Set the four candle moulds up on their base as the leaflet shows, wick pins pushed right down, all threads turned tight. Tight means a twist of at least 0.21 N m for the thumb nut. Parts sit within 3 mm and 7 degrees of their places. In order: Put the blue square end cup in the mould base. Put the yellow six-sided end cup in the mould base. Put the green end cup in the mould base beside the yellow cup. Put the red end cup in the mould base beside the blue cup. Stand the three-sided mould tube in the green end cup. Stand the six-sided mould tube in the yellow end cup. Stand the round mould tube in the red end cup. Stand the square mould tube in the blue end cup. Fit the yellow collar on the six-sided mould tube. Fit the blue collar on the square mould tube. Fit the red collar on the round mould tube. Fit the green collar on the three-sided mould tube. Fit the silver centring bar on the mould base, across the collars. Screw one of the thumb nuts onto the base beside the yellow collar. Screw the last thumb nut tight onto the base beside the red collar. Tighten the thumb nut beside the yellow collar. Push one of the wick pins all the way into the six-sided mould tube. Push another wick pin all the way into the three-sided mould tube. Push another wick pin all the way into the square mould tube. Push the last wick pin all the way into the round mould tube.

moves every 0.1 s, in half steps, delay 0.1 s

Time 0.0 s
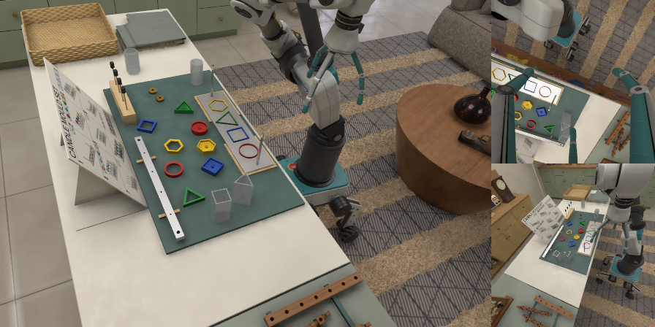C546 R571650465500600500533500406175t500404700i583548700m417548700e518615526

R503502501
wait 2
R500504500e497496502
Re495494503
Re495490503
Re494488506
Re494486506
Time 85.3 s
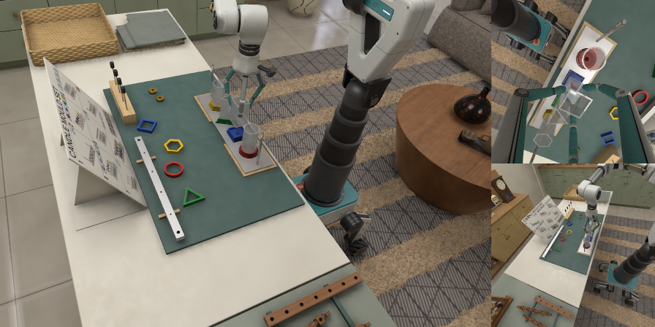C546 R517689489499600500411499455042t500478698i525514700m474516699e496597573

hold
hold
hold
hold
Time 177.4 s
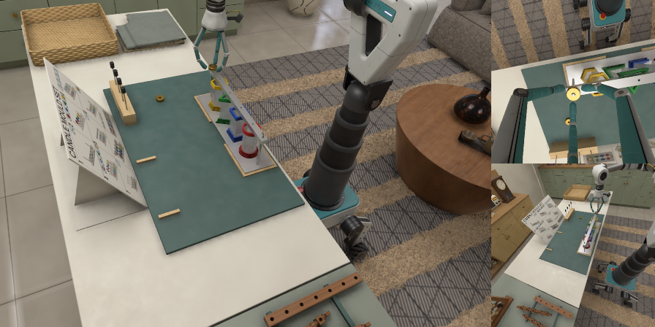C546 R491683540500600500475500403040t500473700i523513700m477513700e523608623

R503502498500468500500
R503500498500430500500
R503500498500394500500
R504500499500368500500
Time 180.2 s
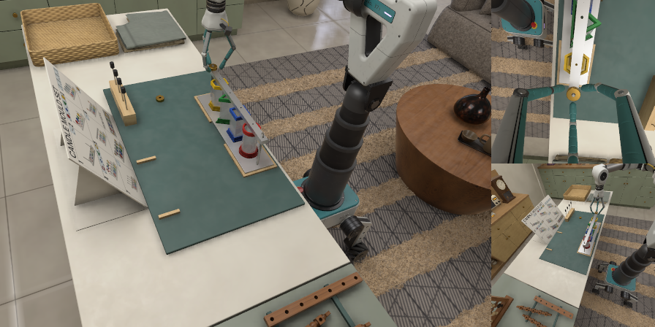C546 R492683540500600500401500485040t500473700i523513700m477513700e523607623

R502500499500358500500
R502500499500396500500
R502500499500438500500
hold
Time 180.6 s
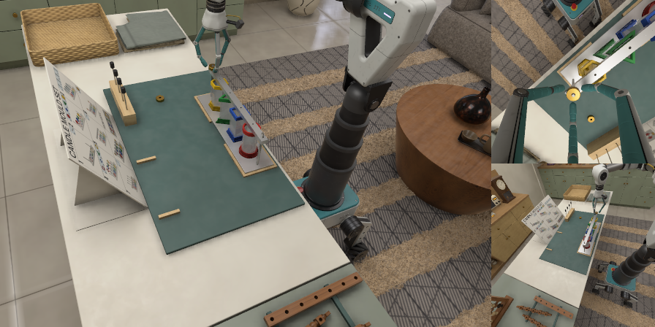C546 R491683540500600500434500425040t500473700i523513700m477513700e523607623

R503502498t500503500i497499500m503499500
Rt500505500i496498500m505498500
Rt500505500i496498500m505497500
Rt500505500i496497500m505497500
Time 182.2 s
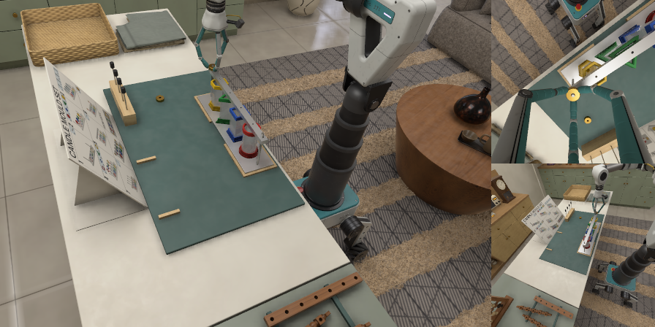C546 R491683540500600500432500427024t500482699i516509699m484510700e523607623

R503500501500636500500
R502500499500642500500
R503500498500644500500t500513496i482492493m516486493
R503500498500644500500t500511497i484493494m514487494
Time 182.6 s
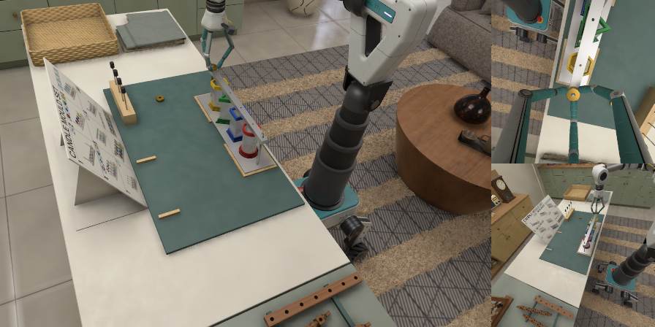C546 R491683540500600500400500491024t500482699i516508699m485511700e523606623

R504500499500644500500
R504500499500644500500e504498502
R504500499500644500500
R504500499500642500500t500513496i483492493m516487493
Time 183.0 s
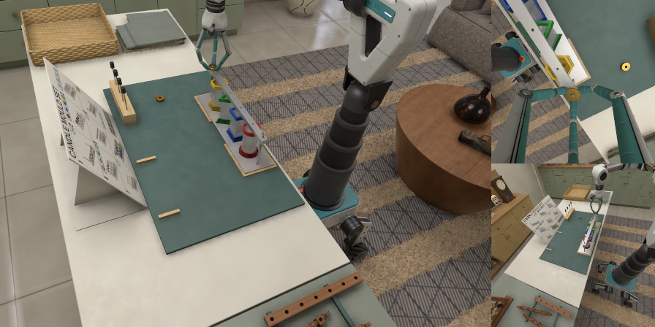C546 R491683540500600500423500564024t500482699i516509699m484510700e523607623

R504500499500642500500t500514495i481491492m518485492
R504500499500644500500t500516495i479490492m520484491
R504500499500644500500e503494501
R504500499500644500500
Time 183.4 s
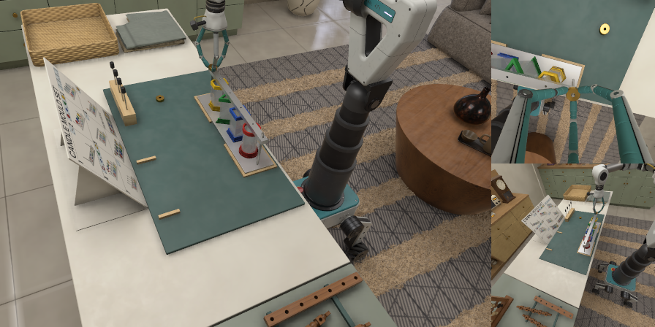C546 R491683540500600500491500600023t500482699i515509699m484510699e523607623

R504500499500644500500
R504500499500644500500
R504500499500644500500
R503500498500644500500
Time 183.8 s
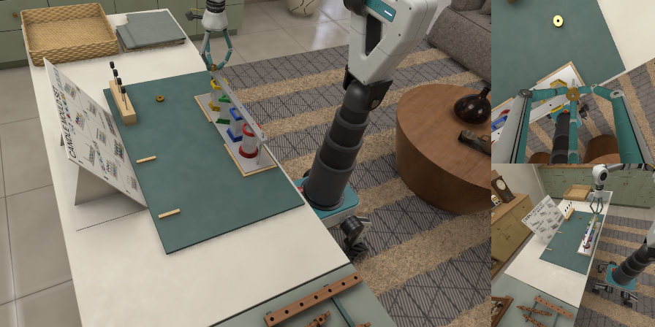C546 R491683540500600500564500577023t500482699i515509699m484510699e523607623

R503500498500644500500
R503500498500644500500e502494503
R503500498500642500500t500511497i485494495m514487494
R503500498500642500500
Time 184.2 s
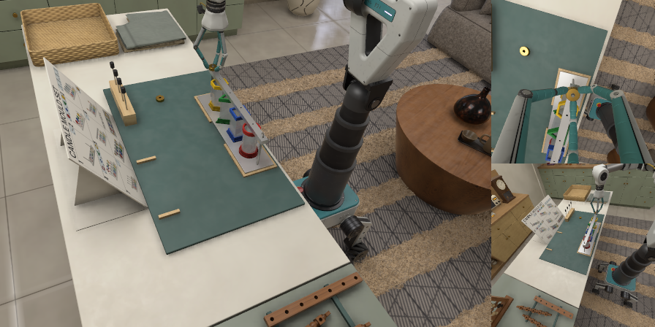C546 R491683540500600500600500509023t500482699i515509699m484510700e523607623

R503500498500644500500
R503500498500644500500t500512496i484493494
R503500498500644500500t500511497i486493495
R502500499500644500500e503494505
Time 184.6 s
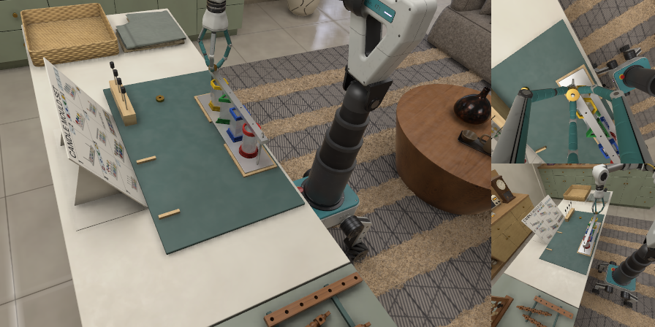C546 R491683540500600500577500436024t500482699i515509699m483509700e523607623

R502500499500644500500
R502500499500644500500
R502500499499636498500t500509498i489495497m511491496
R502500499499600498500t500503499i496498499m504497499
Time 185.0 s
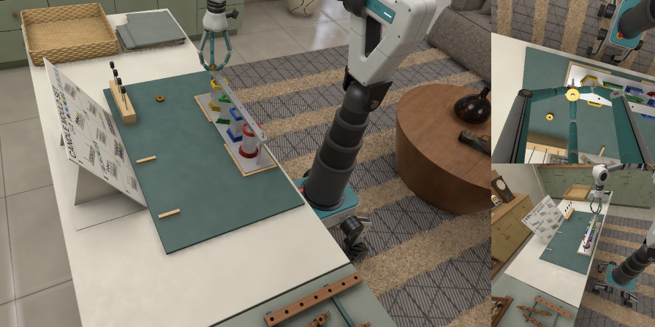C546 R491683540500600500509500400024t500481699i515509699m483509700e523607623

R503500501500558500500t500499500i500501500m499500500
Rt500499500i501501500m499500500
Rt500498500i501501500m498500500
Rt500498500i501501500m498500500
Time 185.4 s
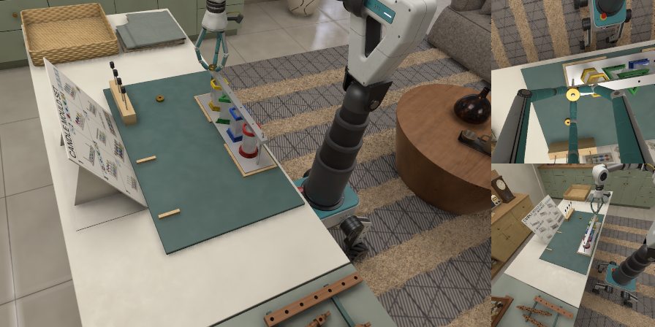C546 R491683540500600500476500403028t500480699i517510700m482511700e523607623

Rt500494500i505503500m495503500
hold
Rm497502499
hold
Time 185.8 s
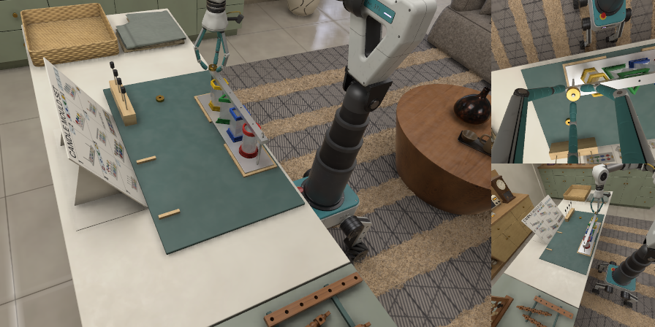C546 R491683540500600500475500403039t500474699i522512700m477513700e523607623

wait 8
R501478497500492500500t500499500i501501500
R493458497500482500500
R468452492500454500500
R442462488500428500500
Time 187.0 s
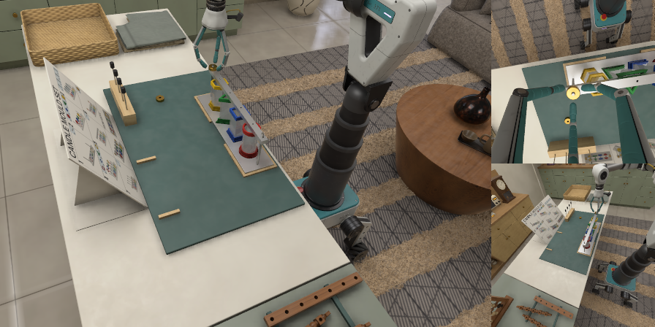C546 R491681540500600500479500402041t500473699i523513700m477513699e523606623

R414484482500410500500
R397504479500400500500e460494454
R387524478500396500500
R385540478499396503500
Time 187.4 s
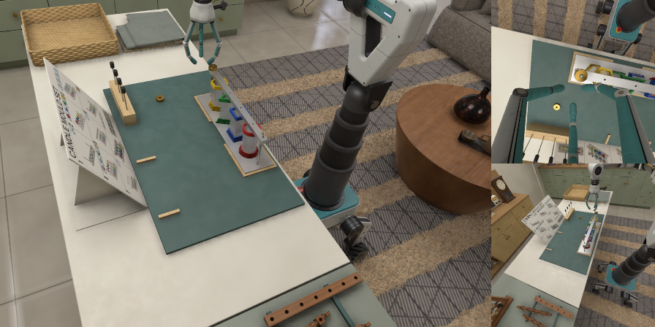C546 R479677538501600500521500402041t500473699i523513700m477513699e518606618

R385558478499398503500
R389570480499400503500
R396584480499406503500
R410596483499412503500
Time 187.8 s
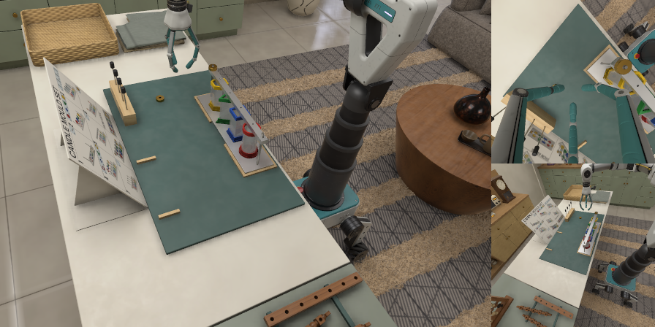C546 R461684535501600500570499429041t500473699i523513700m477513699e511608608

R426606486499422503500
R445610489499432503500
R464600493499448503500e483530463
R482584495499464503500e493526478
